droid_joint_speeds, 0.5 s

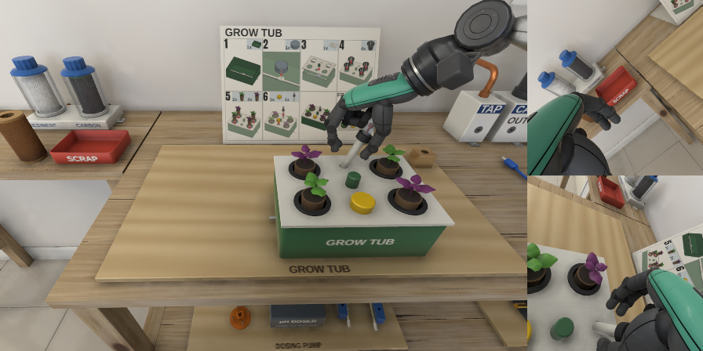R joints -40 119 56 101 124 -52 -24, 539 -203 143, 0 3 -100, 60 80 3, 34, tips 15 22 124, 24 71 125, 6 71 125, -10 40 65, -22 39 59. L joints 93 90 -51 113 93 -84 15, 458 381 232, 0 1 -100, -99 17 0, 68, tips 15 -5 124, 24 -88 126, 6 -88 125, -10 -40 66, -22 -39 59. Torso joints 194. Base. Head -6 29. Camera 173 -9 391, 77 -9 -63, -10 -100 2

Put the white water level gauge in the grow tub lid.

[0.41, -0.36, 0.06, 0.08, 0.04, -0.53, -0.01, 0.27, 0.000, -0.027, 0.000, 0.000, 0.028, 0.000, 0.000, 0.027, 0.000, 0.000, 0.000, 0.000, 0.002, -0.001, 0.000, 0.00, 0.00, 0.00, 0.00, 0.00, 0.00, 0.00, 0.29, 0.000, 0.000, 0.000, 0.000, 0.000, 0.000, 0.000, 0.000, 0.000, 0.000, 0.000, 0.000, 0.000, 0.000, 0.000, 0.000, 0.000, 0.000, 0.000, 0.00, 0.00]
